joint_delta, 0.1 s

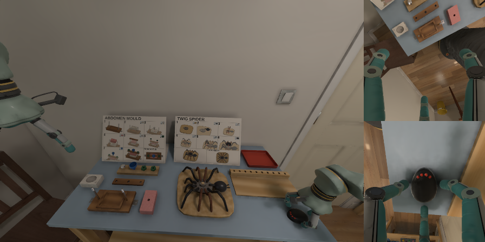R joints 97 80 -124 101 -115 75 -153, 376 -510 25, 0 0 -100, 90 -44 0, 70, tips 0 -43 147, 37 22 147, -37 21 147. L joints 147 66 -118 106 -115 139 -105, 368 399 396, 0 0 -100, 0 -100 0, 142, tips 0 82 147, 71 -41 147, -71 -41 147. Torso joints 370. Base. Camera 115 1 630, 87 1 -50, 1 -100 0

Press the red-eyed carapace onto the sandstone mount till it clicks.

R484495499494504478510500t500500500i500500500m500500500 L501500500501500500500500
